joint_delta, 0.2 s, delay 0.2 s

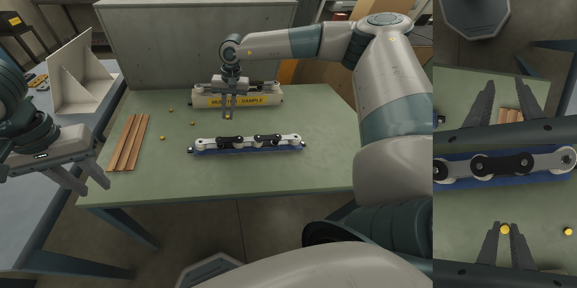R joints 105 44 -109 99 -81 79 -98, 628 -271 82, 1 0 -100, 50 87 1, 19. L joints 112 44 -96 137 -73 85 -89, 406 177 166, 0 0 -100, 0 100 0, 38. Torso joints 671. Camera 129 -28 534, 61 -24 -75, -36 -93 0

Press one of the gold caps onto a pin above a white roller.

R555659475705484524546490 L500499500499499501500500
